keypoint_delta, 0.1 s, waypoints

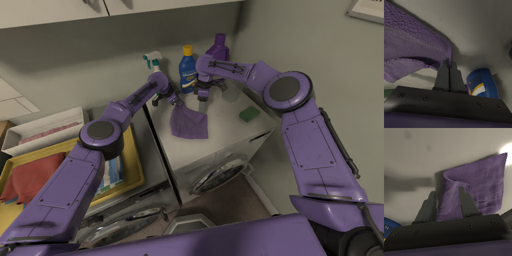R 51 494 522, -4 100 -8, -14 -9 -99, 44. L -68 527 595, 39 85 35, -42 -17 89, 6. Base. Head -8 52. Camera 565, 0 79 61, 100 0 0

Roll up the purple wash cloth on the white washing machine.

R499510505512501496488500502 L499501500498498505502500497 B500500501 E501500
